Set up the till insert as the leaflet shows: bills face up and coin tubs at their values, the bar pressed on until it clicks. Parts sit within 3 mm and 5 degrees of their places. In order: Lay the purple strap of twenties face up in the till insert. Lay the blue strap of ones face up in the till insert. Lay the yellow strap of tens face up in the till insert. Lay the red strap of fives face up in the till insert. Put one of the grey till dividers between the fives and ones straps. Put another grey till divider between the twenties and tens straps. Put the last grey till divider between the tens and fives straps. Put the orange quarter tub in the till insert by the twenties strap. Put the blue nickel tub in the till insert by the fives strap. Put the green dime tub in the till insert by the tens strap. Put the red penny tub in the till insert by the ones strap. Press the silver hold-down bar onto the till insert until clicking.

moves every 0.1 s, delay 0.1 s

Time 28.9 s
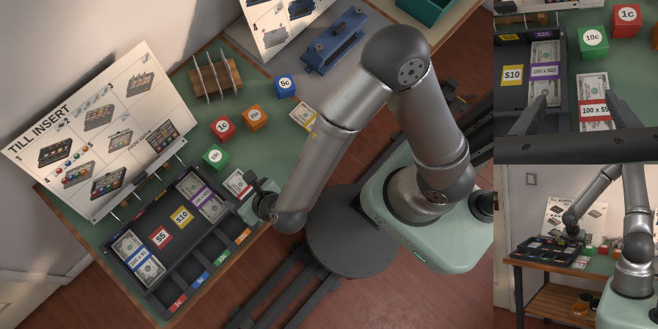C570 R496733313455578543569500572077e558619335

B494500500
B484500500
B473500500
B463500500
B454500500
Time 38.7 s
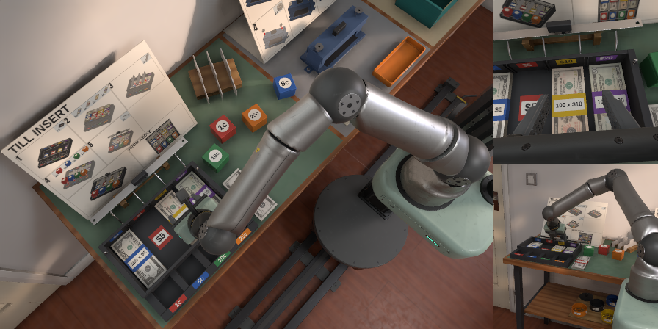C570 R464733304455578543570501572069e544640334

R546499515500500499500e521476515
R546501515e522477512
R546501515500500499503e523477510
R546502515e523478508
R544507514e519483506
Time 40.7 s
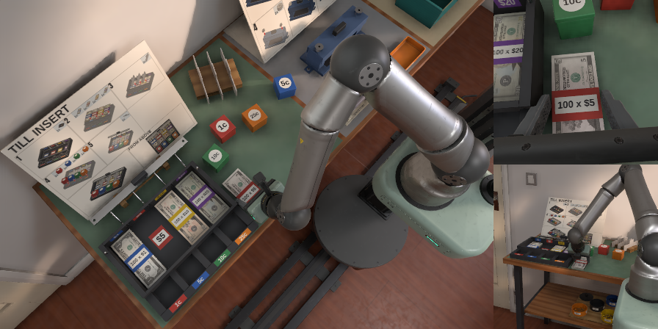C570 R502754318456579543570500572067e550636343

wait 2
R500500500500500500497
hold
R500498500
R500486500
R499472499
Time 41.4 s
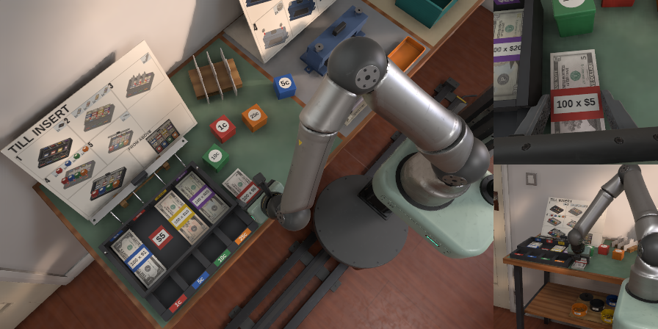C570 R502752318456579543570500572066e551634343

R496461497e524473500
R489458494e523476499
R474470487e507492495
R459486479e487511491
R452497475e476521488
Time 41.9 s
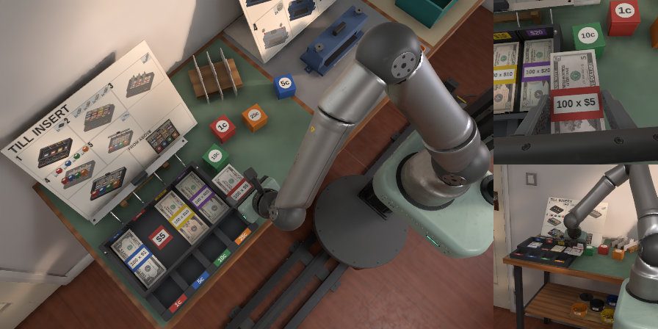C570 R491736312456579543570500572066e556628340

R452500475e473525486
R452501475e473527484
R450502475e475529481
R451502475e476530479
R451502475e477532477
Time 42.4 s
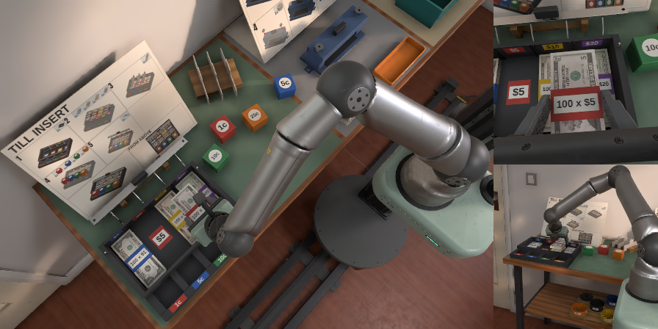C570 R465736299456579543570499571066e542643331

R451501475e479534474
R453502476e482535472
R463501481
R474501487
R486500493
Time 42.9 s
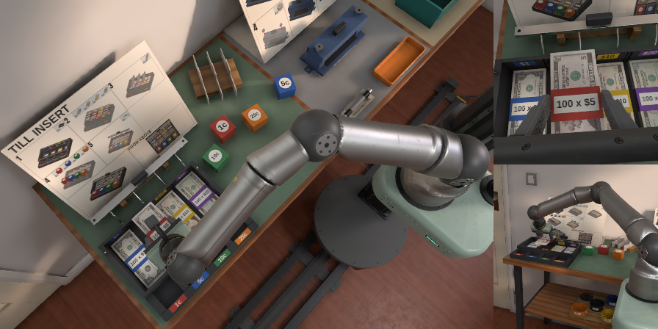C570 R444737288457579543570499571066e534657319

hold
hold
hold
R499508500500500501500
R499518501
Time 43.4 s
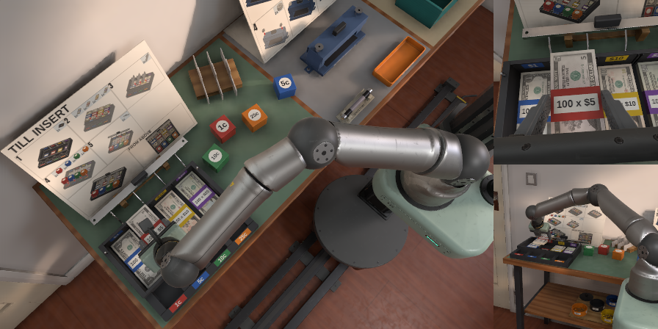C570 R442738287455578543570500572066e532661316

R500524500
R500524500
R500522500e495514499
R500518500e496513501
R500513500
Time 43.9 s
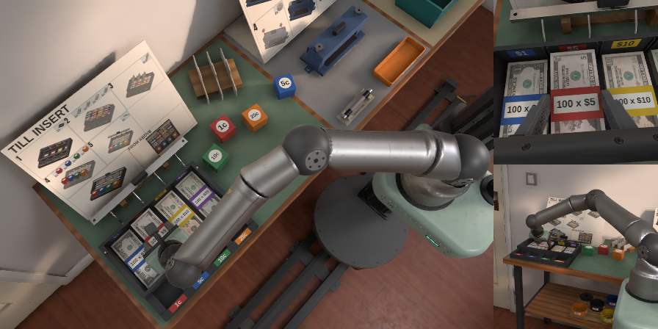C570 R441750287455578543570500572066e531666315

R500509500
R500505500
hold
hold
R500500500500500500503
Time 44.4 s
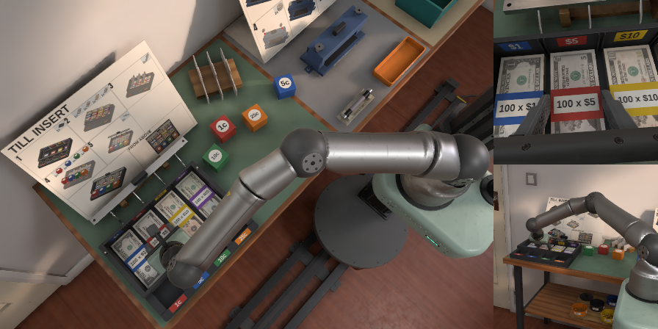C570 R441753287455578543570500572066e530669315

hold
R501498500
R501486500
R500471501
R501459504500501500500
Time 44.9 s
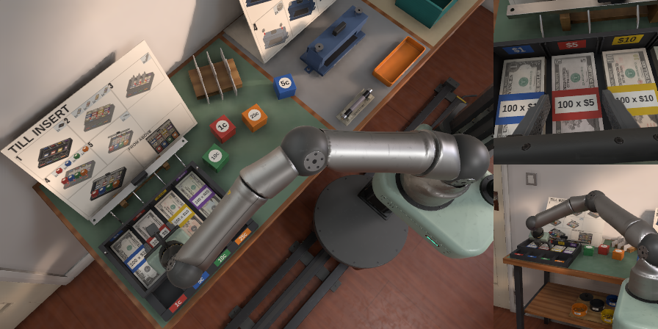C570 R441747287455578543570500572069e531665316

R503457509e507476510
R507468525500503500500e509476521
R511483542501506500500e511477529
R514493551501506500500e510480532
R515498553501506500495e511482532
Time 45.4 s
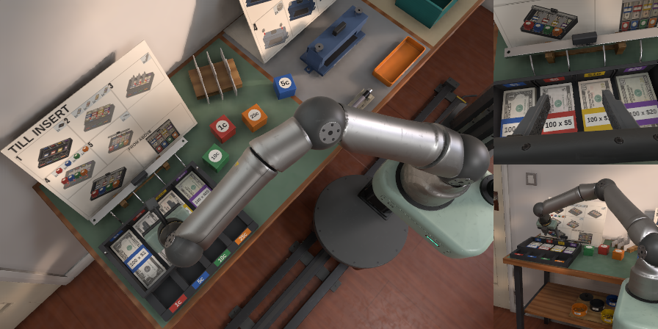C570 R446733304458578547575500566069e536652328

R515500555501507500500e512485531
R515501554501507501494e513486529
R515501554501507501500e514487527
R516500554501507500495e514488526
R515500554501507500500e514489525
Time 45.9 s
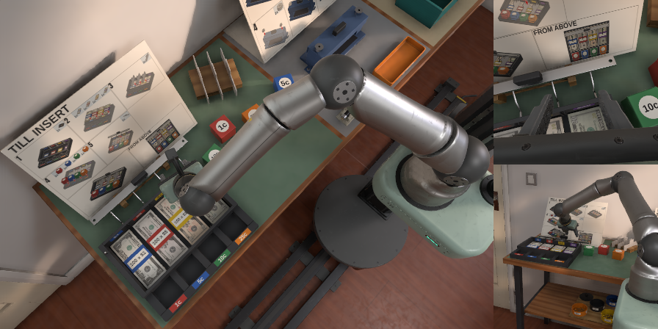C570 R455733333463576553583500556055e544644344

R515500554501507500495e514490524
R515500554501507500500e515492523
R515500554501507500496e515493523
R515500553501506500500e515494522
R515500553501506501495e515494521
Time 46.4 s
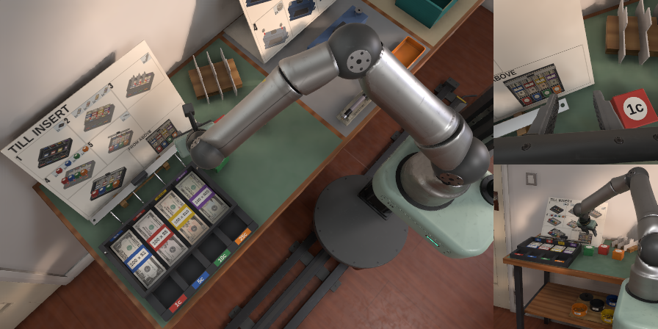C570 R463733363470575559589500546046e552640356

R516501554501507501500e514496520
R515500554500507500495e514498519
R512501554501506500500e512501519
R507501555501505501495e508505519
R498503554501505501500e503512518
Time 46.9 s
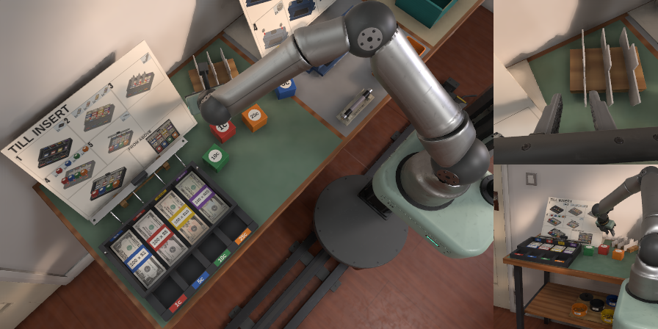C570 R470733393476574563594500535031e559640367

R492505551500503500494
R489505539500502500500
R489504526
R492502512
hold
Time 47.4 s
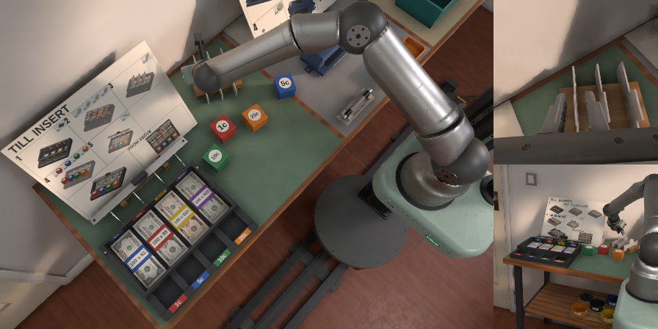C570 R465735412479574564595500531025e557648373

hold
hold
R499508502500499500500
R498516504
R497521504500499500500e494514505
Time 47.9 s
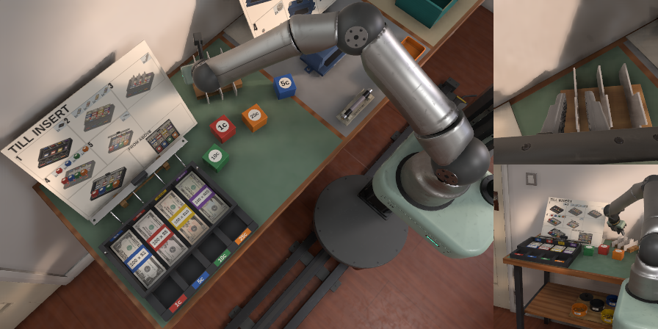C570 R465739413478574564595500532025e556649373

R498521502e494514505
R500518501e495511503
R500513500
R500506500
hold
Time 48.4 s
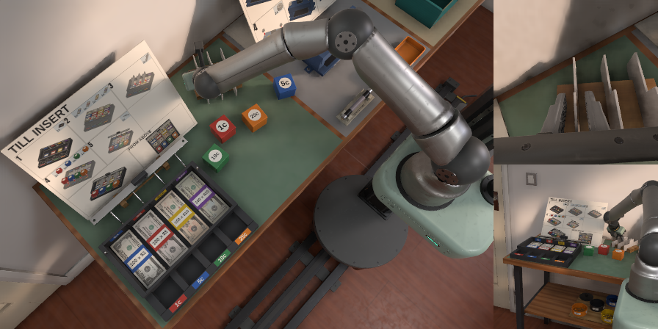C570 R465747413478574564595500533025e554655375

R500500500
R500500500500500500476
hold
hold
R500500500
R500492500
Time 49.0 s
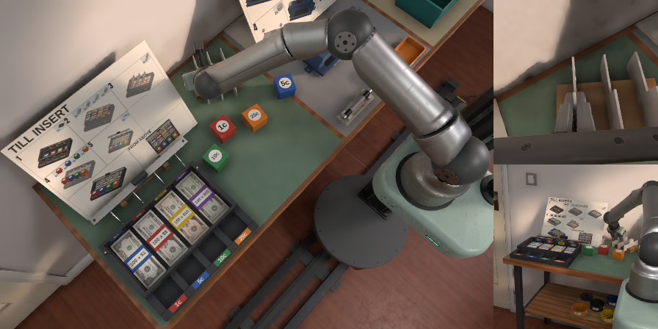C570 R464747413478574564594500533003e554655375

R500479500
R501465500
R501457499e513478497
R507462489e514477496
R517478472e514473490
